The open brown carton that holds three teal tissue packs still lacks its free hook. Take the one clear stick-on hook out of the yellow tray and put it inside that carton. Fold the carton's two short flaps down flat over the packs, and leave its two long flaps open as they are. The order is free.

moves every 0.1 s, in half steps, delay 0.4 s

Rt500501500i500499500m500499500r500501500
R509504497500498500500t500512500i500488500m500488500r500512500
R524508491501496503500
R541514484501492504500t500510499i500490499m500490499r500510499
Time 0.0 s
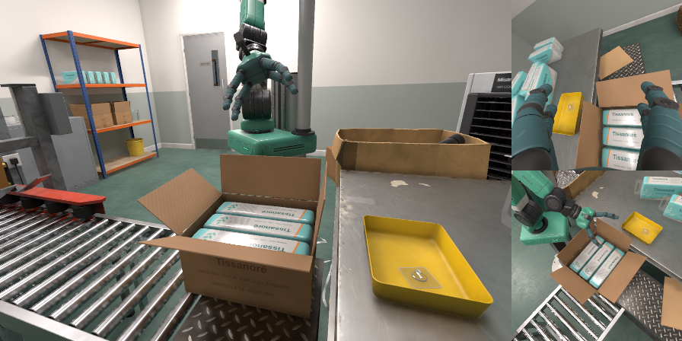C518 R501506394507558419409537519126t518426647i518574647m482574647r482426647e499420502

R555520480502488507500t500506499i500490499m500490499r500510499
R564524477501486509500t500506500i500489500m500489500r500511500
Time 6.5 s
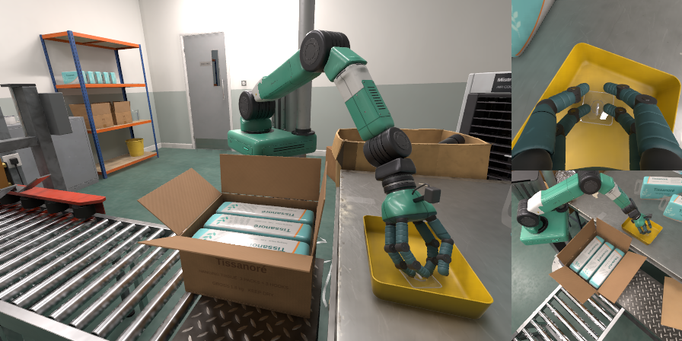C518 R576584347508577437401500487019t518482647i518518647m482518647r482482647e545480431

Rt500505500i500495500m500495500r500505500
Rt500505500i500495500m500500499r500500499
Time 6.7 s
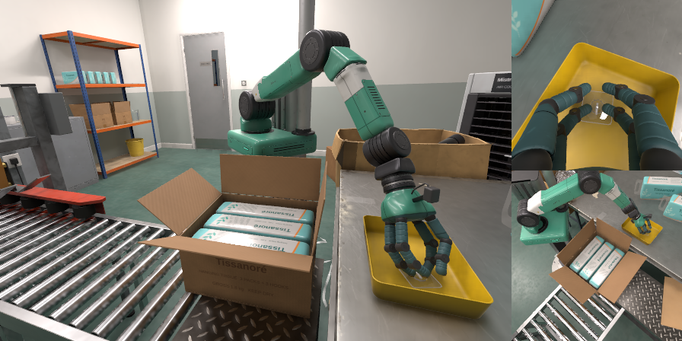C518 R576584347508577437401500487013t518486647i518515647m482515647r482485647e545480431

Rt500502500m500498499r500503499
Rt500503498i500495497m500493497r500508497
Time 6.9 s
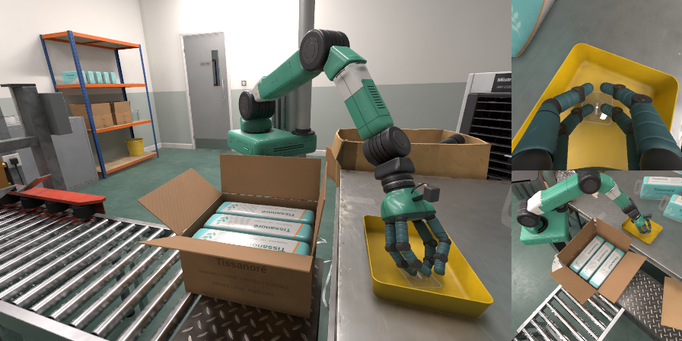C518 R576583347508577437401500487007t518489647i518512647m482512647r482488647e545480431

Rt500507497i500490495m500488496r500512496
Rt500507497i500490495m500488496r500511496
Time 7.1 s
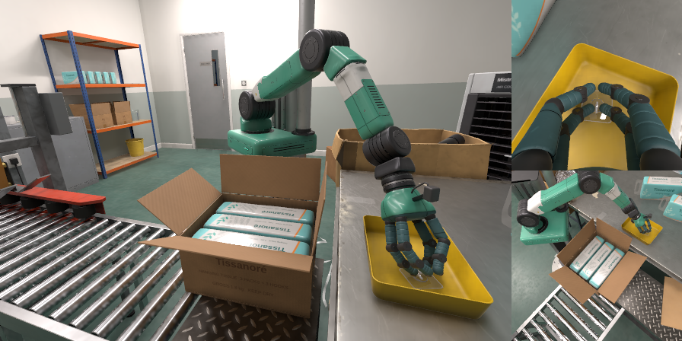C518 R576583347508577437401500487001t518492647i518509647m482511647r482489647e545480431

Rt500503499i500496499m500495499r500505499
hold
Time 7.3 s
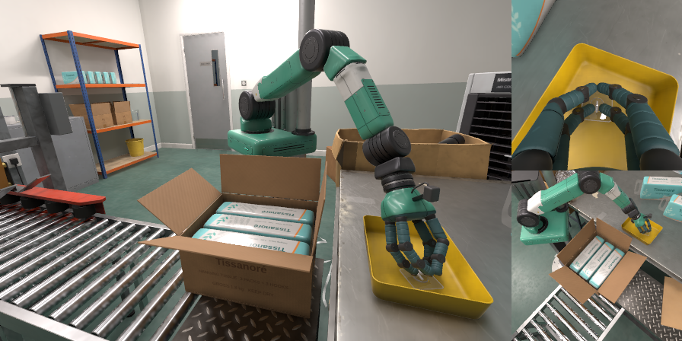C518 R576583347508577437401500487000t518494647i518508647m482511647r482489647e545480431

Ri500496498m500495498r500505498
hold
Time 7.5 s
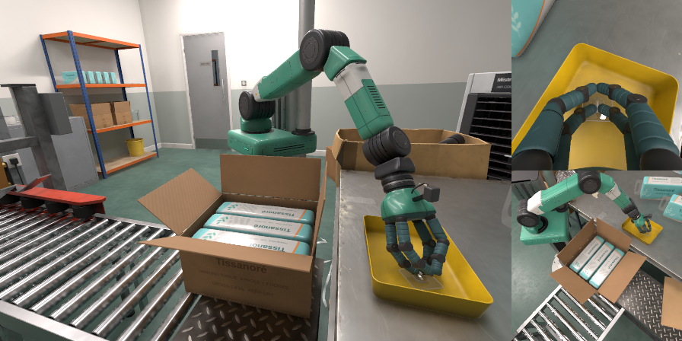C518 R576583347508577437401500487000t518494646i518507646m482508646r482492646e545480431

R501498498i500496498
R501494498t500502498
R500484500
R500470500
R500452500
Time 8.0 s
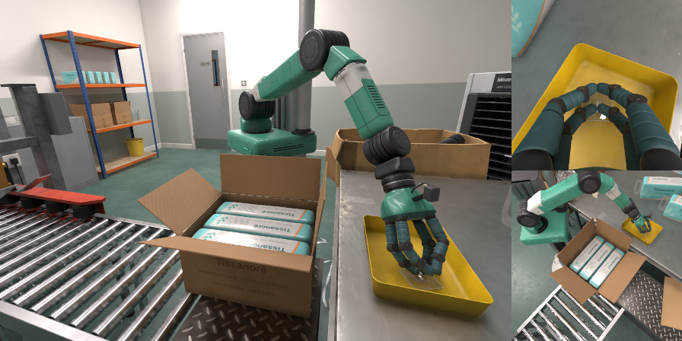C518 R576583347508577437401500487000t518494647i518507646m482508647r482492647e545480431

R500438500
R500436500
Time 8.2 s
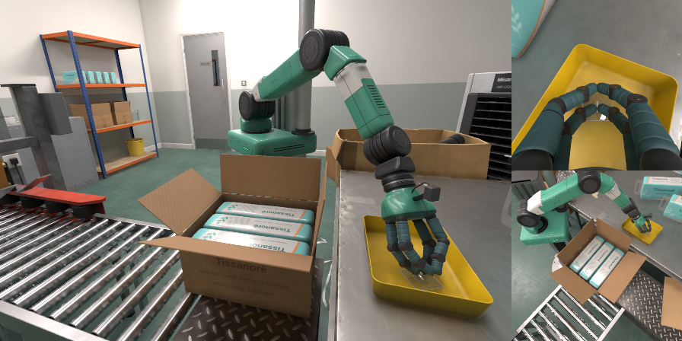C518 R576583347508577437401500487000t518494646i518507646m482508647r482492647e545480431

R499444502
R500464500
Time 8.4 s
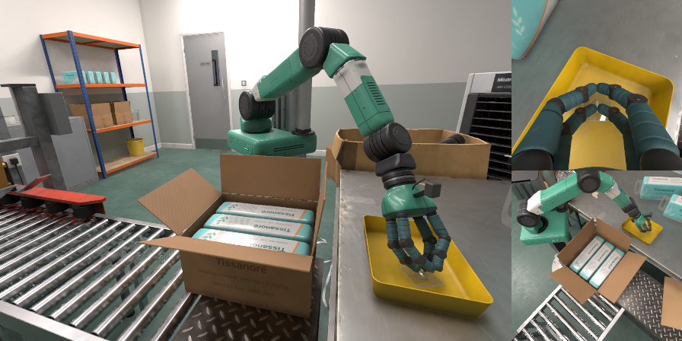C518 R576580347508577437401500487000t518494646i518507646m482508647r482492647e544478432

R500484500
hold
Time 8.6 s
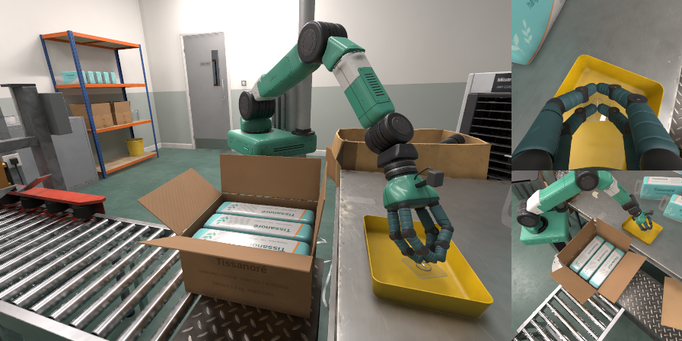C518 R576574347508577437401500487000t518494646i518507646m482508647r482492647e543474434

hold
hold
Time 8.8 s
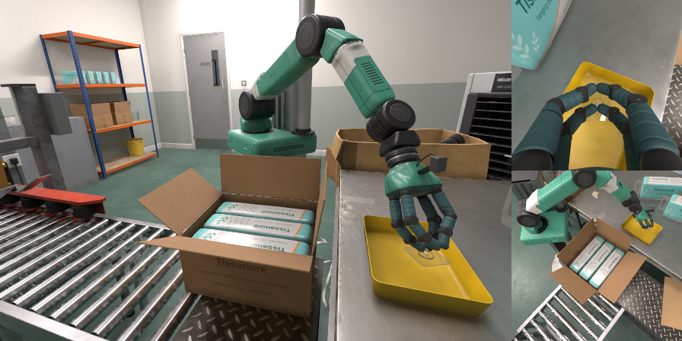C518 R576568347508577437401500487000t518494646i518507646m482508647r482492647e542470436

R487480506497502501500
R474462515494502500500
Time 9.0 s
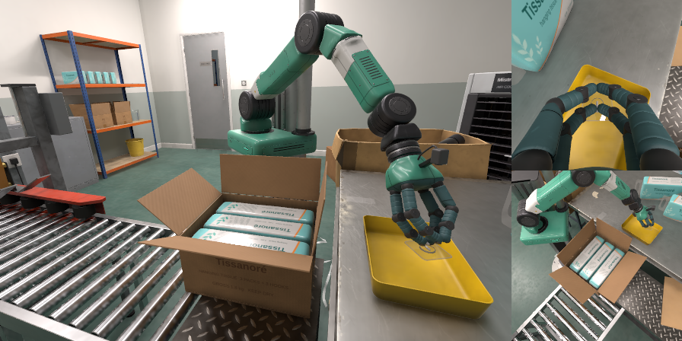C518 R576566347508577437401500487000t518494646i518507646m482508647r482492647e542469436

R460444520490504499500
R452444524486504498500
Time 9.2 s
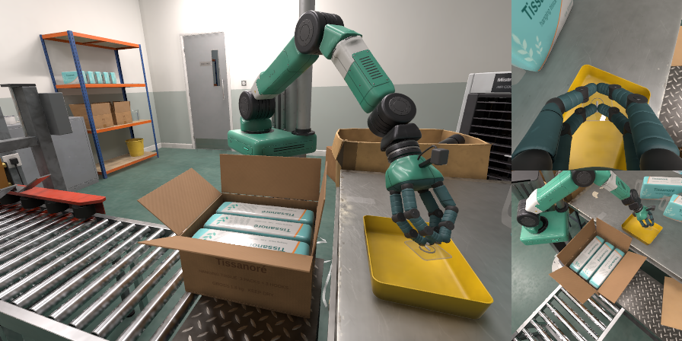C518 R576566347508577437401500487000t518494646i518507646m482508647r482492647e542469436

R447440527486506498500
R434436533
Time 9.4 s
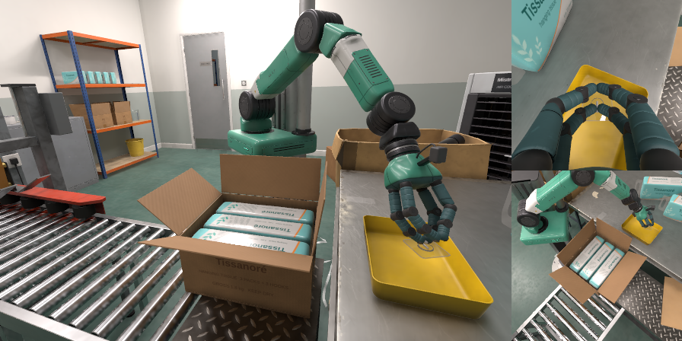C518 R574563348507576436401500488000t518494646i518507646m482508647r482492647e541465438

R422432538496506499500
R412436543500506500500
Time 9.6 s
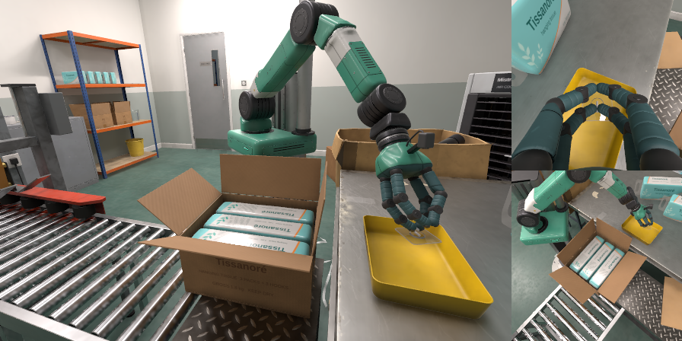C518 R569557350507573432401500489000t518494646i518507646m482508647r482492647e538459441

R410444544502506501500
R405454545502506501500
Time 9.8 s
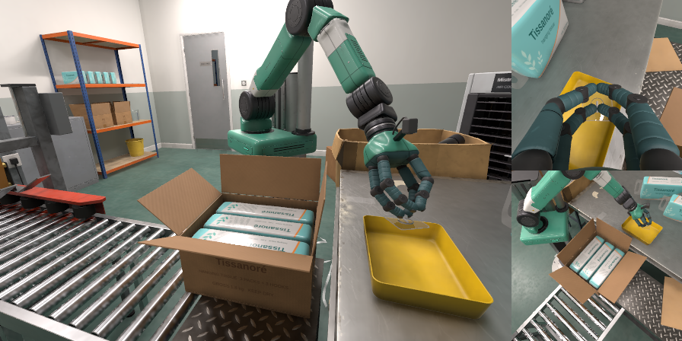C518 R565552353507571430400500491000t518494646i518507646m482508647r482492647e536456443

R398466547504508501500
R395480550506508502500
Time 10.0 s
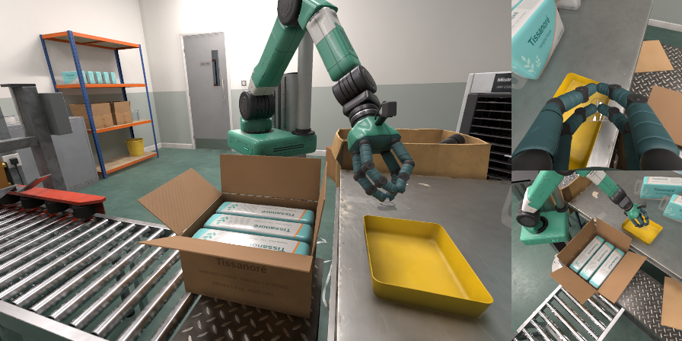C518 R554544358505570429400500493000t518494646i518507646m482508647r482492647e528446450

R393494549506506502500
R394510547508506501500
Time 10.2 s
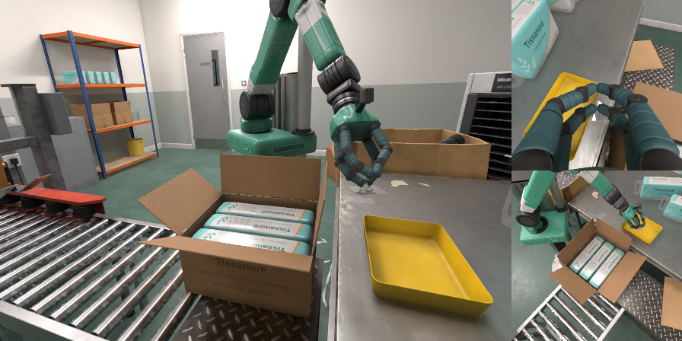C518 R548540361504571429400500494000t518494646i518507646m482508647r482492647e525443452

R399528545508506501500t500502499
R403544544508508501500
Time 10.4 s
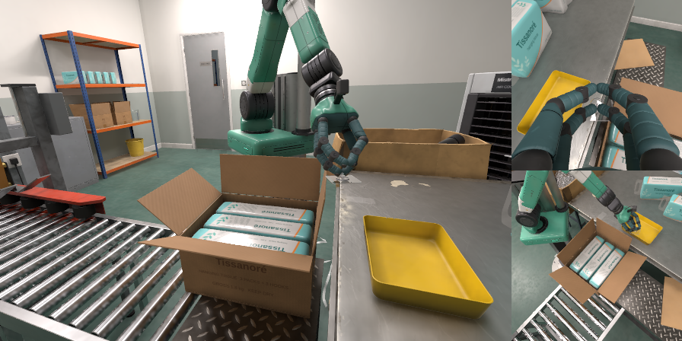C518 R538537366502571430400500497000t518494646i518507646m482508647r482492647e520438457

R409560542506506502500
R417574536506506502500
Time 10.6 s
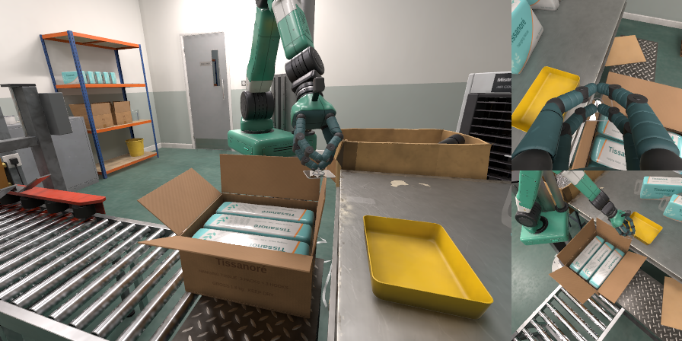C518 R527536371501573431400500499000t518494646i518507646m482508647r482492647e514434461

R428586533504506499500
R438594528503506499500
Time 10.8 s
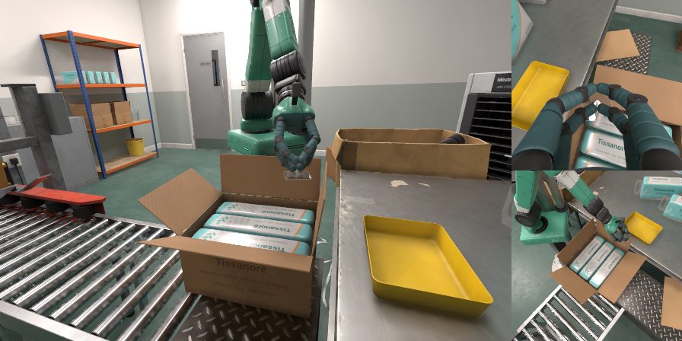C518 R515541377499575434400500502000t518494646i518507646m482508647r482492647e508433462

R448600525502506501500
R455606521
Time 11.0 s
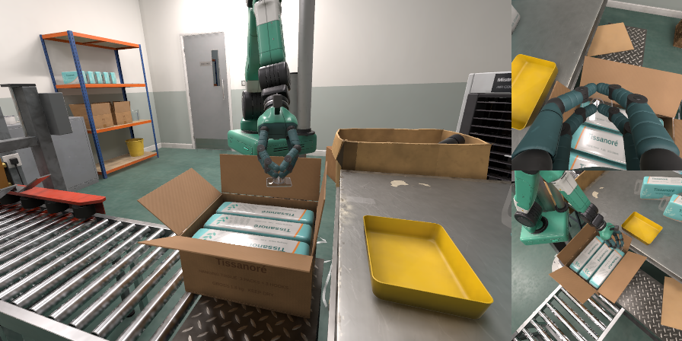C518 R508546380498576435400500503000t518494646i518507646m482508647r482492647e506433461

R465602516
R473594512
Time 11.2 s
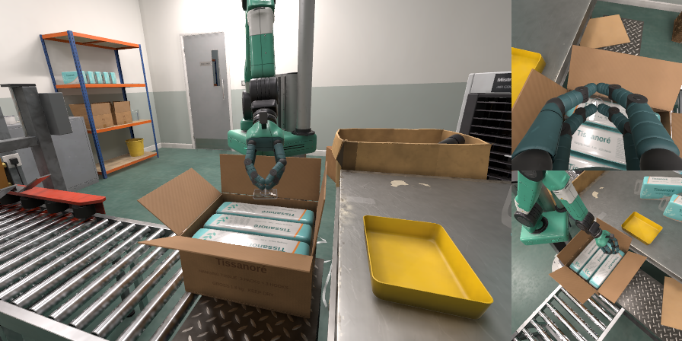C518 R500557384497577436400500506000t518494646i518507646m482508647r482492647e501438452

R480576508500502500500
R488556504
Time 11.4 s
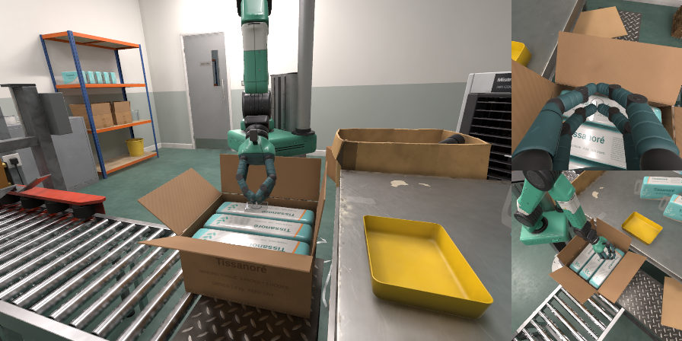C518 R495567386495577437400500507000t518494646i518507646m482508647r482492647e499445444

R494532504
R497514501
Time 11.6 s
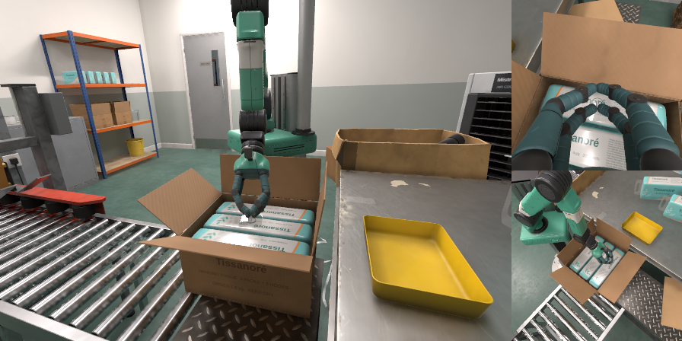C518 R492577388495577437400500507000t518494646i518507646m482508647r482492647e496453436

hold
R500500500t500503499
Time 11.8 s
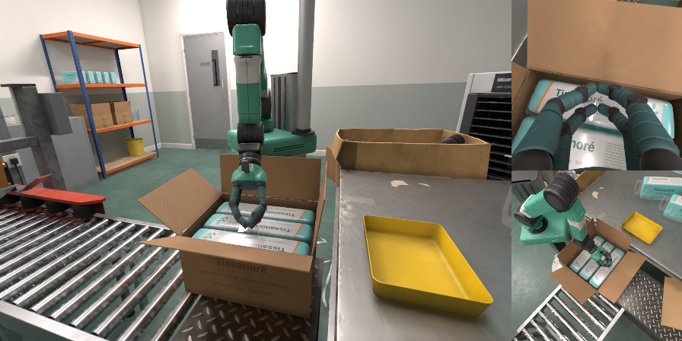C518 R491582388495577437400500508000t518494646i518507646m482508647r482492647e495457433

hold
hold
